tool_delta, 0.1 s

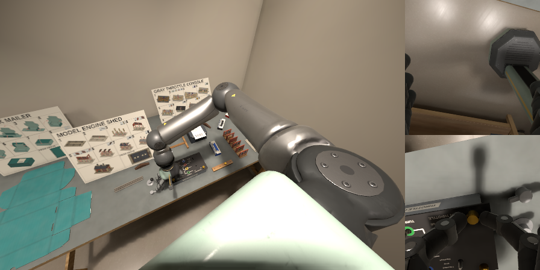R -151 682 290, 0 100 1, -94 1 -33, 13, tips 0 -15 145, 23 86 142, 0 15 146, -23 83 143. L -547 357 -134, 0 100 0, 82 0 57, 126, tips 0 76 145, 23 -74 147, 0 -74 147, -23 -74 147. Base. Head -34 49. Camera 741, 0 75 66, 100 0 0

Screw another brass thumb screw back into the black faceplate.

R499500500501500442503t500499500i500502500m500501500r500501499 L500500500500500500500 B500500500
